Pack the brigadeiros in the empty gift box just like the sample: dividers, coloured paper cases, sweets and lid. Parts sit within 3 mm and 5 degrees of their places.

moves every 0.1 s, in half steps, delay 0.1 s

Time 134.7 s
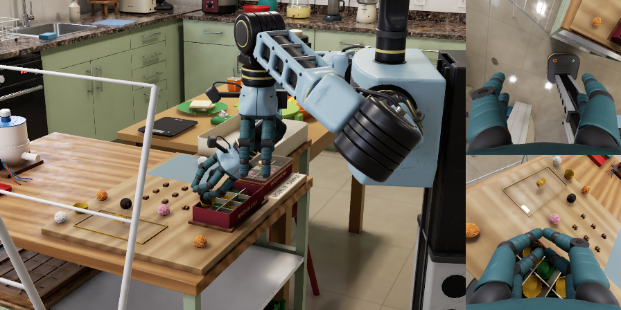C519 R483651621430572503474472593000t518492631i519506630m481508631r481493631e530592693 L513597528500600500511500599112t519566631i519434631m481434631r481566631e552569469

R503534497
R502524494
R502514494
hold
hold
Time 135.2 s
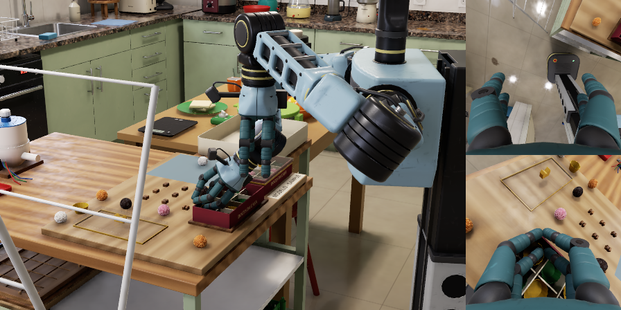C519 R483658620430572503474472593000t518492631i519506630m481508631r481493631e530596691 L512597528500600500511500599112t519566631i519434631m481434631r481566631e552569469

hold
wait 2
Rt501500500i500500499m500498499r500502499
Rt500498500i500503500m500501499r500499499
Rt500497501i500505501m500503500r500496500
Ri500504501m500503500
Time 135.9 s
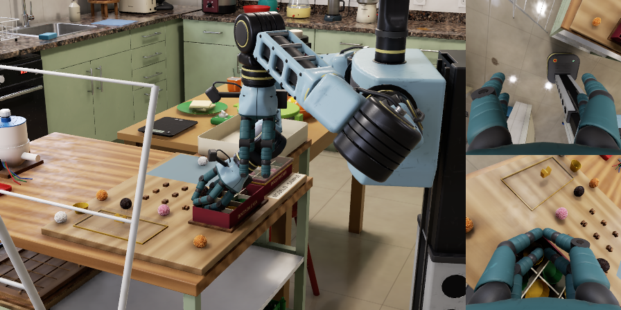C519 R483658620430572502474472592000t519492631i519507630m481508631r481492631e530596691 L513597528500600500511500599112t519566631i519434631m481434631r481566631e552569469

Rr500497500
Rt500499500
hold
R502496501
R502484501
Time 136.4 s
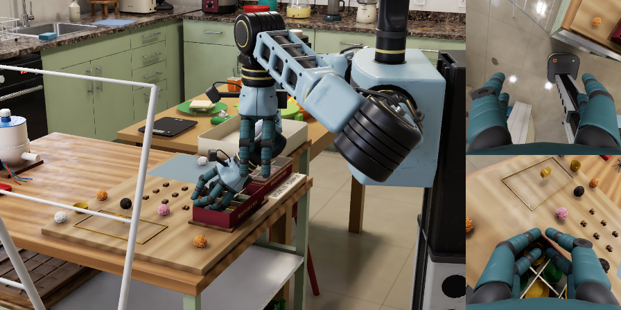C519 R483658620430572502474472592005t518489631i519510631m481511631r481489631e530596691 L513597528500600500511500599112t519566631i519434631m481434631r481566631e552569469

R502466501
R502436501
R502410501
R503410503
R503426503
